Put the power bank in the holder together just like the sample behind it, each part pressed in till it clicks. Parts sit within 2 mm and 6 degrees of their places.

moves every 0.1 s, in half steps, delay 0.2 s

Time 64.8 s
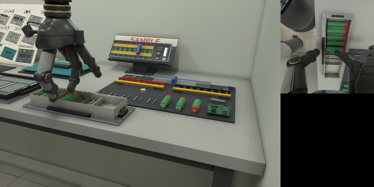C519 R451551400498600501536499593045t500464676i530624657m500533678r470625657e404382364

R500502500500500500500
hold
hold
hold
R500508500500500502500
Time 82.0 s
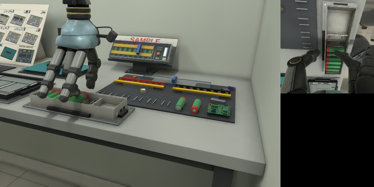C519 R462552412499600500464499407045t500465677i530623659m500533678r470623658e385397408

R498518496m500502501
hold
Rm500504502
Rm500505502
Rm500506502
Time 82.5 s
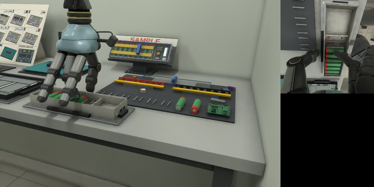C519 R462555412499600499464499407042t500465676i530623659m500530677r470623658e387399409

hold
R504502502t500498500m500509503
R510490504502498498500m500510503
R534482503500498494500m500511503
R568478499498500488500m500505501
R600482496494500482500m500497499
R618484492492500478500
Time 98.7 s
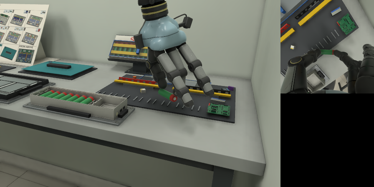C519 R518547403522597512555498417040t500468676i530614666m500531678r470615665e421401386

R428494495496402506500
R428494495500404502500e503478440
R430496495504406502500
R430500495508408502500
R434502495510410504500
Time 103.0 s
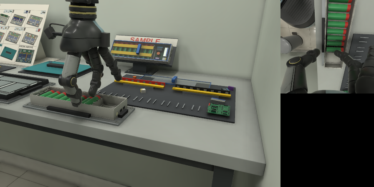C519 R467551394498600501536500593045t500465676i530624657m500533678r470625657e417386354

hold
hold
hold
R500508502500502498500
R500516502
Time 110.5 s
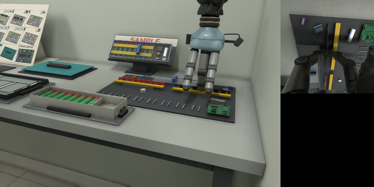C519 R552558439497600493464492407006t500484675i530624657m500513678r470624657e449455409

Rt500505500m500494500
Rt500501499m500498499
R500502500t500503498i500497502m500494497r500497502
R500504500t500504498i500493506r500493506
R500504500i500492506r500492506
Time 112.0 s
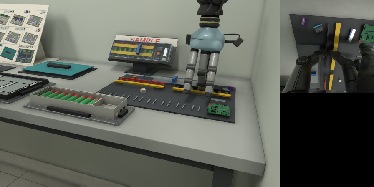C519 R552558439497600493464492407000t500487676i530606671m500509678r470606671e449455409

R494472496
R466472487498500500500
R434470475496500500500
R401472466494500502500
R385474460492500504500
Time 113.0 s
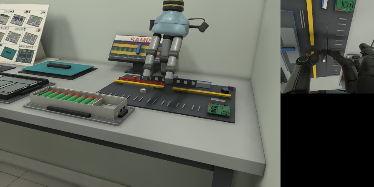C519 R519546427496599487465486407000t500487676i530606670m500509678r470606670e425425413

R371492454490500504500
R371498454490500504500
R371500454490502504500
R371506454490500504500
R371508454490500504500
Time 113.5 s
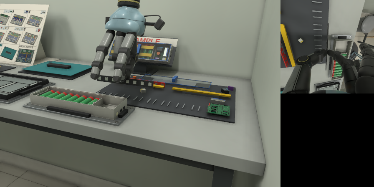C519 R490544417494598481465481408000t500487676i530606670m500509678r470606670e403408411

R373510454490500504500
R377510456490500504500
R403516466492500504500
R434518475
R468516487
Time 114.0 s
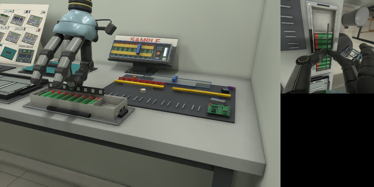C519 R456547404492596474465473410000t500487676i530606670m500509678r470606670e385397407

hold
hold
hold
hold
hold
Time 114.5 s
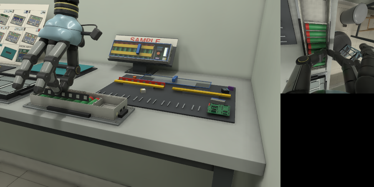C519 R449549402491596473466471411000t500487676i530606670m500509678r470606670e381396407

hold
R500506500500500502500
R498512500
R500512500
R498508500
R500504498
R498502496
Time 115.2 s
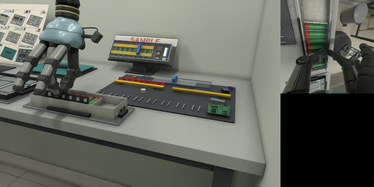C519 R449551402490596473466471411000t500487676i530606670m500509678r470606670e382397408

R498500494
R498500492
R498502494
R498504498
R498506500
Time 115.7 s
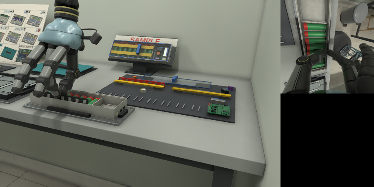C519 R449551401490596473466471411000t500487676i530606670m500509678r470606670e383397408

R500506500
hold
R500502500
hold
hold
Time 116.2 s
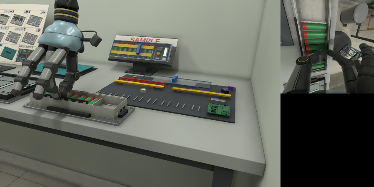C519 R449553401490596473466471411000t500487676i530606670m500509678r470606670e383397408

hold
Rt500502500m500497499
Rt500499500m500499500
Rm500501500
hold
Rt500499500m500501500
Rt500498500m500502500
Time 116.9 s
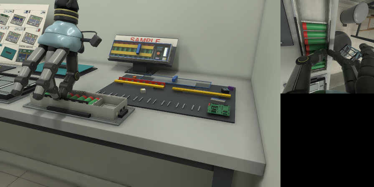C519 R449553401490596473466471411000t500486676i530606670m500510679r470606670e383397409

Rt500495500i500508495m500506500r500508495
Ri500512492m500506500r500512492
Ri500514490r500514490
Ri500510492r500510492
Ri500507494r500507494
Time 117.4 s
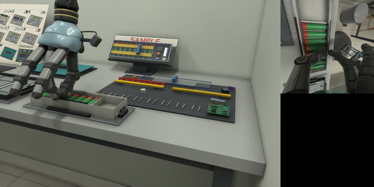C519 R449553401490596473466471411009t500483676i530612666m500515678r470612666e383397409

Rt500498500i500505497r500505496
Rr500503498
hold
hold
R516486518t500503500m500497499
R537476537504500500500t500502499i500499501m500495498r500499501
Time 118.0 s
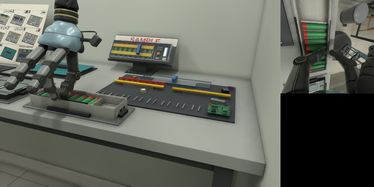C519 R449553401490596473466471411013t500481676i530624657m500517679r470625657e383397409

R565474565506500498500t500503499i500494505m500493498r500494505
R582484582508500498500t500503499i500493506r500493506
R592490596510500496500t500501501i500502498m500501501r500502498
R594494596512500496500t500501500i500503497m500499500r500503497
R596498594512500496500t500499501i500505496m500503501r500505496
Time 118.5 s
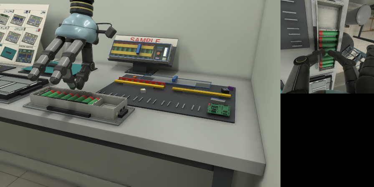C519 R460548412491597476465474410004t500484675i530620661m500510677r470620661e387400411

R596504596512500496500t500500501
R594510598512500496500
R592514596512500494500t500501500
R594518594512500494500
R588522590512500496500
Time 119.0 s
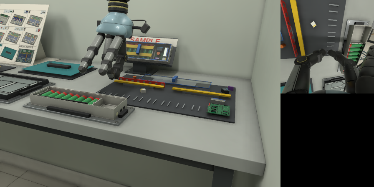C519 R483548437493598484465482408006t500484676i530625657m500513678r470625657e399412418

R569524569512500496500
R545524545
R522516522
hold
hold
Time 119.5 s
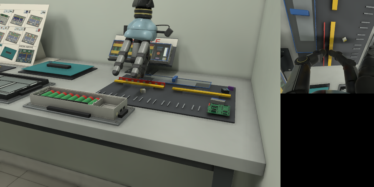C519 R502554456496599491464490407006t500484676i530625657m500513678r470625657e412427424

hold
hold
hold
hold
R498510500502498498500
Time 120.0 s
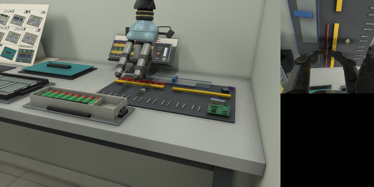C519 R503555457497600492464491407006t500484676i530625657m500513678r470625657e413428424

R498522500504498498500
R498520498
R500508498
hold
hold
hold
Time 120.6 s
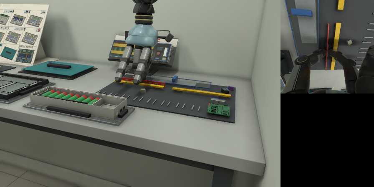C519 R503558457497600494465493407006t500484676i530625657m500513678r470625657e413428424

Rt500503500m500497500
Rt500505500m500496500
Rt500505500m500496500
Rt500505500m500496500
R500502500t500501499m500497499r500499501
R500504500t500502498i500496503m500494497r500496504
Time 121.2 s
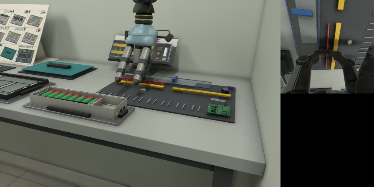C519 R503558457498600494465493407000t500487676i530625657m500511678r470625657e413428424

R500506500i500493506r500493506
Rt500505499i500493506m500494498r500493506
Rt500505499i500492506r500494505
Rr500495504
hold
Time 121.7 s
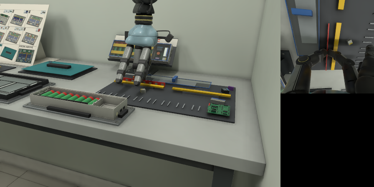C519 R503558457498600494465493407000t500488675i530619662m500509677r470619662e413428424

Ri500495503m500493498
Ri500494504
R498502498
R498498498i500496502
R498492498
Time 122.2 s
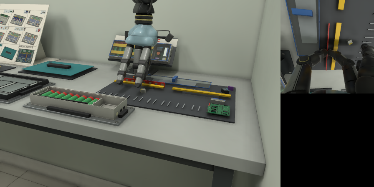C519 R503558457498600494465493407000t500489676i530609669m500510678r470614666e413428424

R500486498
R498480496
R486472486
R469466473502500498500
R439466447506500498500
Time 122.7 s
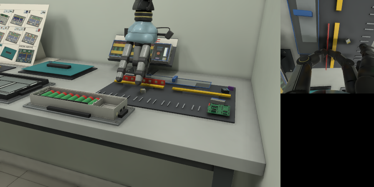C519 R502555457498600494465493407000t500488676i530605671m500510678r470614666e413427423

R415470426508500498500
R400474410508500498500
R396478408508500498500
R396486408508500498500
R396492408508500500500
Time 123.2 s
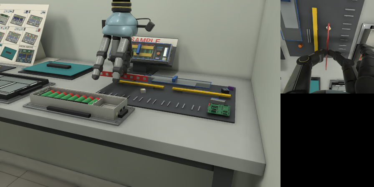C519 R487548443500600499465499406000t500488676i530605671m500509678r470614666e401408413

R396498410508500500500
R400504412508500500500
R423512431506500500500
R449516453
R476514480
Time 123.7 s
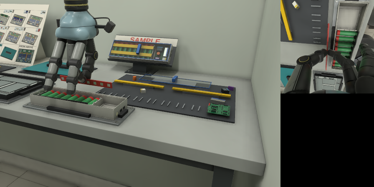C519 R459547419502600508465509407000t500488676i530606670m500510678r470614666e390388392

hold
R500500498500500500500
hold
hold
hold
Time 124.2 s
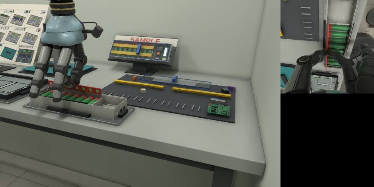C519 R454549414503600509465509407000t500488676i530606670m500510678r470614666e389386388

hold
R502506502
R502514502
R502514502
R500508500
R500502502
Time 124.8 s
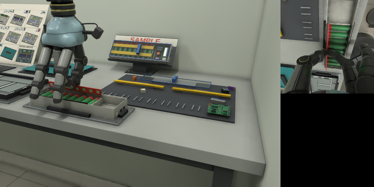C519 R454550415502600509465509407000t500488676i530606670m500510678r470614666e390386388

R500502504
R502500506
R502500506
R502502504
R502506502
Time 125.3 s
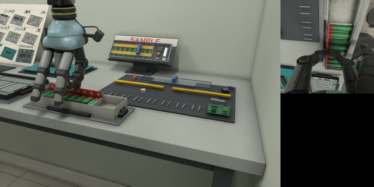C519 R454551415502600509465509407000t500488676i530606670m500510678r470614666e390387389

R500506500
R500506500
hold
hold
hold
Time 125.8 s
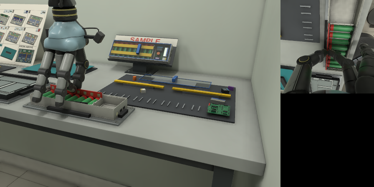C519 R455553416502600509465509407000t500489676i530606670m500509678r470614666e391388390

Rt500503499m500495498
Rt500501499m500498499
Rt500499500m500501500
hold
Rt500499500m500501500
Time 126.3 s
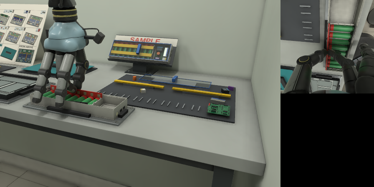C519 R455553416502600509465509407000t500488676i530606670m500510678r470614666e391388390

Rt500499500m500501500
Rt500497500i500506496m500503500r500503497
Rt500494500i500512492m500506500r500507494
Ri500514490r500508493
Ri500512492r500507494
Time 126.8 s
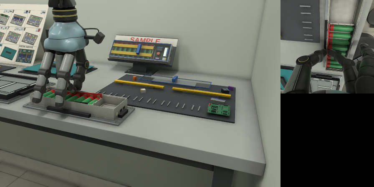C519 R455553416502600509465509407002t500487676i530607670m500512678r470614666e391388390

Rr500504496
Ri500504497r500503498
Ri500502498
hold
hold
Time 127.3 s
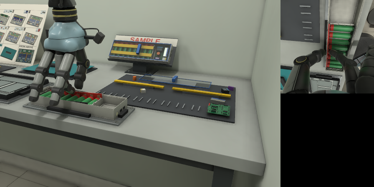C519 R455553416502600509465509407012t500482676i530623658m500517679r470624658e391388390

R512488488498476504500t500504500m500495500
R526478474498450510500t500506500m500494500
R541478459496422514500m500494500
R545488453494406516500t500506500m500494500
R549496449488394516500t500502499m500497499
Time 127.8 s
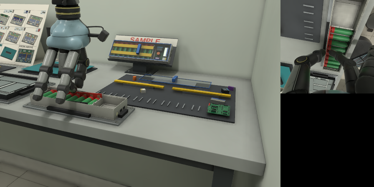C519 R457551414499600508480507402007t500484676i530624657m500514679r470624657e394388388

R549500447486392516500t500505498i500497503m500493497r500498501
R549504449482390512500t500506498i500493506m500491496r500494505
R547508451482394508500t500504499i500493506m500495498r500493506e528526519
R539508459484408504500t500503499i500492506r500492506
R529508467486430502500i500493505r500492506
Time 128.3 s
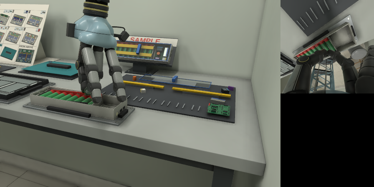C519 R468549401485598490563502423000t500489676i530622659m500508678r470622659e408392386

R518504482492458500500t500502499i500494504
Ri500495503r500496503
R500500498i500497502
Ri500499501
Rm500496499
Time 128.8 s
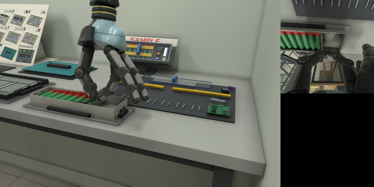C519 R475551394492597476594499465000t500489676i530611667m500508678r470612667e410395388

hold
hold
R496506498m500496498
R492512498t500502499
R492512498
R492504502
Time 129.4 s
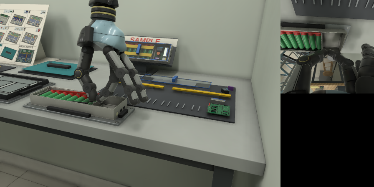C519 R475552393492597475594499465000t500489676i530611668m500508678r470610668e410395388

R492500502
R490500504
R480500508
R468500513m500497499
R456498517
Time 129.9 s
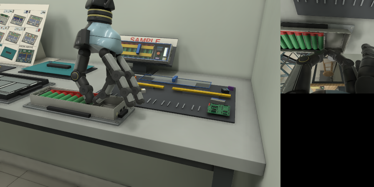C519 R472553394492597475593498465000t500489676i530611668m500508678r470610668e410395389

R452500519t500501499
R450500519
R448500519m500497498
R450500519t500502499
R454500517
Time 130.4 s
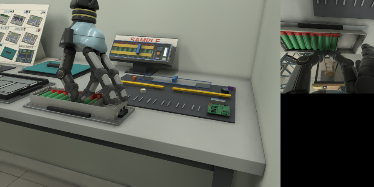C519 R463553398492597475594498465000t500488676i530611668m500509678r470610668e404393390

R464504513m500497499
R476508506
R488508504
hold
hold
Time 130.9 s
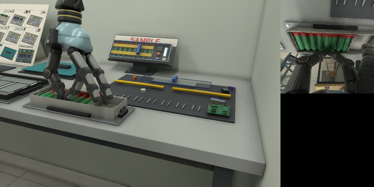C519 R452554402493597475593498465000t500488675i530611668m500509678r470610668e399391391

hold
R502506500
R500510500
R500514500
R500516500t500503499i500498501m500494498r500498501
R502516500t500503499i500495503m500493497r500496502
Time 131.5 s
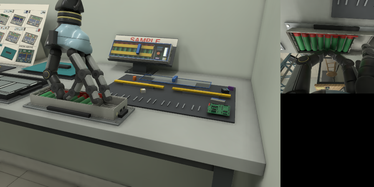C519 R452554402492597475593499465000t500489675i530611668m500509678r470610668e399391391

Ri500494503r500495503
Rt500504499i500494504r500494503
Ri500495503m500493498r500494503
Ri500496502
R500508500502500498500m500492498
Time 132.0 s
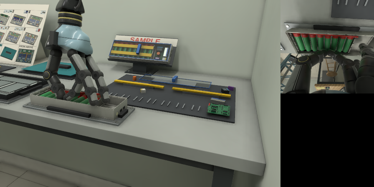C519 R452555402492596475593499464000t500489674i530604672m500509677r470604672e400392392

R502496504508500496500r500498501
R504488512520500492500t500505499
R506484522536498487500e485464444
R509484530548500483500t500503499i500503499m500496498r500503499e487460432
R511488530546500481500t500502499i500506497r500506497e497466432
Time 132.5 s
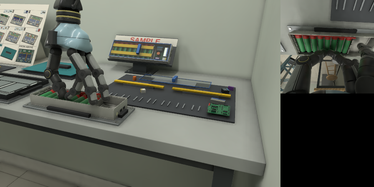C519 R453554404495598483593499464000t500489675i530600673m500508678r470600673e399390388

R510492520536500485500i500506496m500496498r500507496e507478440
R508494514526500490500i500505497m500496498r500506497e513486450
R506496512522500492500i500504497r500504498e519490452
R504496514522500492500t500502499i500503498r500502499e525492450
R502498508518500494500r500501499
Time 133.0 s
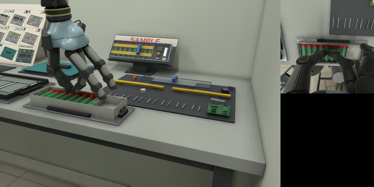C519 R455551410507599514593498464000t500489675i530608669m500508678r470609669e398383375

R502498504
Rm500497498
R500500502502502500500i500501500m500497499
R500500500
hold
